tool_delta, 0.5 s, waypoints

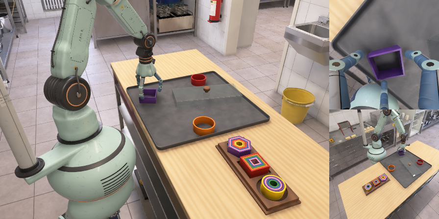R -95 655 1135, -1 100 -1, 66 0 -75, 103, tips 0 -59 147, 52 30 147, -52 30 147. Base. Camera 705, -1 56 83, 100 1 0

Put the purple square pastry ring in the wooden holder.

R500500512500501500491t500503500i493495500m504498500 B500500500
